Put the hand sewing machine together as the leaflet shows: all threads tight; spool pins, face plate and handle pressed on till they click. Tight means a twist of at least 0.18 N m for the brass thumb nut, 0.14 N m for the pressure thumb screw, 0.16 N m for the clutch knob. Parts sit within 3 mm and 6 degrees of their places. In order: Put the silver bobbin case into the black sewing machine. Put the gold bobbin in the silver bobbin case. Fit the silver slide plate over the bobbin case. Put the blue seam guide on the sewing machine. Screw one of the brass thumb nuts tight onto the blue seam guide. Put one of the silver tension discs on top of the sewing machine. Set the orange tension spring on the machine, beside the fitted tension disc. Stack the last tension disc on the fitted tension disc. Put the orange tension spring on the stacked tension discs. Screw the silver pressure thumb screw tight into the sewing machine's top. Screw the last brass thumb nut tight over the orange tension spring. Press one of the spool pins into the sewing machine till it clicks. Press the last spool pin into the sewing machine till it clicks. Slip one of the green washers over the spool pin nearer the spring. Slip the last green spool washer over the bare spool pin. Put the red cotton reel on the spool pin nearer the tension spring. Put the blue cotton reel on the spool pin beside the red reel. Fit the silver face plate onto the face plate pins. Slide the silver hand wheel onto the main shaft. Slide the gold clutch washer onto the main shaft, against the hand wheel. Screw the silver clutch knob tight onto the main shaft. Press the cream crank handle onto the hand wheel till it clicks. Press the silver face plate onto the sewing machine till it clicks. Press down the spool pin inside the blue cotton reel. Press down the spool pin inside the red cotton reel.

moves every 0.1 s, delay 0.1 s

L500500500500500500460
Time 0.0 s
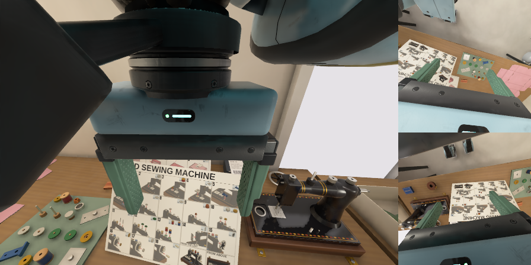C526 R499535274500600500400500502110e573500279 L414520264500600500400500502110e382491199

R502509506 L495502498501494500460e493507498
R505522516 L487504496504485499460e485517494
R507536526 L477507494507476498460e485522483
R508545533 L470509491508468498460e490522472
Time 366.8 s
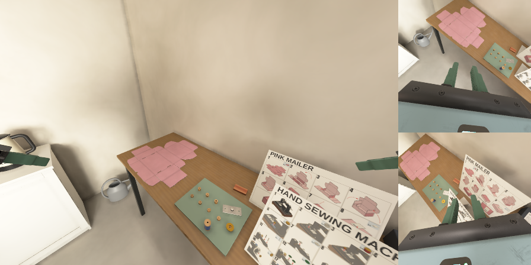C526 R605555314485573566597500522030e647553220 L401555318518573566596500474030e355551225

R470509508493497496500
R457514513489495494500
R449517516487494492500
R445519517485493492500
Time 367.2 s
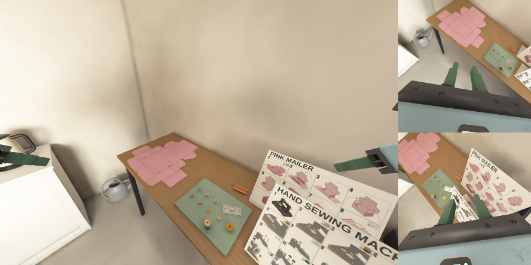C526 R591560318487582556596497528043e645543239 L401555318518573566596500474030e354551225

R445520517484493493500e472468567
R445520517484493493500e465472565
R446519517485493494500e459478561
R446522517485492495500e454486558
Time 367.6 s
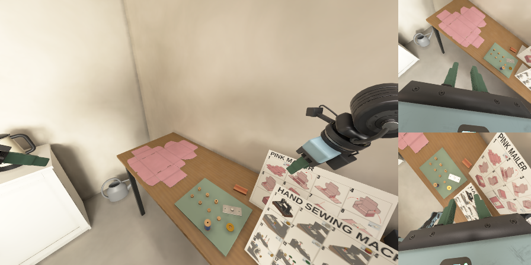C526 R569567325491593536592494538043e635533261 L401555318518573566596500474030e355551225

R447525517485492495500e450492554
R448527517487493496500e449499547
R450530516489493496500e449505541
R452535513491493497500
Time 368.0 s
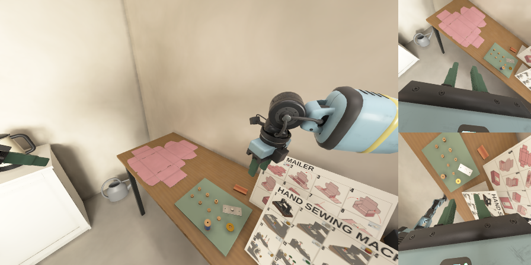C526 R546578332496599513587497549043e614529285 L401555318518573566596500474030e355551225

R456541511492494498500
R461544509495495499500
R465550506496496499500
R471554503498497499500
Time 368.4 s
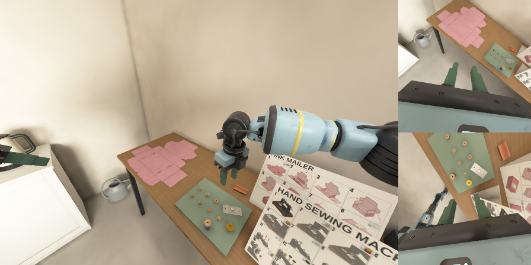C526 R526596338499600500582501557043e593536299 L401555318518573566596500474030e355551225

R476556500500497500500
R481558497501498500500e482527506
R486559494502499500500
R489559493
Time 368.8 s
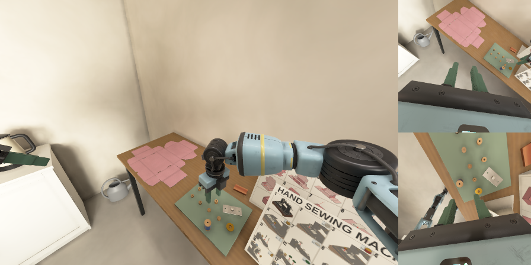C526 R515621338500600497580501560043e581549304 L401555318518573566596500474030e355551225

R492556493502499501500
R496546495
R499532497
R499516498
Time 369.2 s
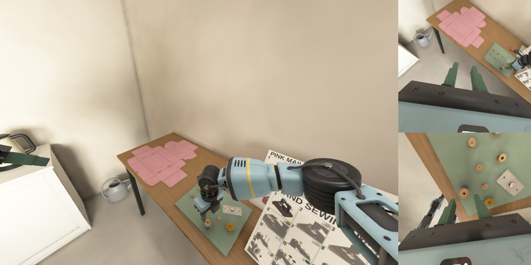C526 R511646335500600500579500561043e576564304 L401555318518573566596500474030e355551225

R500505499
hold
hold
R500508500
